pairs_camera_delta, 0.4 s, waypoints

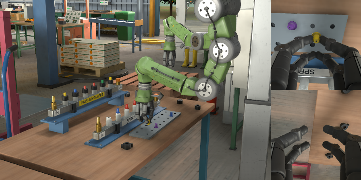R 209 -154 2267, 0 97 26, -35 24 -91, 28, tips 18 -22 147, 18 21 147, -18 21 147, -18 -21 147. L 43 138 1709, 0 97 26, -46 23 -86, 7, tips 18 12 146, 18 -11 146, -18 -5 147, -18 5 146. Base. Camera 633, 0 -97 -26

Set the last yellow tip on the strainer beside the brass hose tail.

R: position x=-1 y=+0 z=+0 rotation rx=-0.1 ry=+0.0 rz=-0.1 grip=+1 thumb thumb_x=+0 thumb_y=+0 thumb_z=+0 index index_x=+0 index_y=+0 index_z=+0 middle middle_x=+0 middle_y=+0 middle_z=+0 ring ring_x=+0 ring_y=+0 ring_z=+0 | L: position x=-127 y=-76 z=-26 rotation rx=-0.4 ry=+1.4 rz=+0.5 grip=-7 thumb thumb_x=+0 thumb_y=-10 thumb_z=-4 index index_x=+0 index_y=+15 index_z=-6 middle middle_x=+0 middle_y=+17 middle_z=-9 ring ring_x=+0 ring_y=-16 ring_z=-9 | base forward=+0 left=+0 turn_left=+0.0
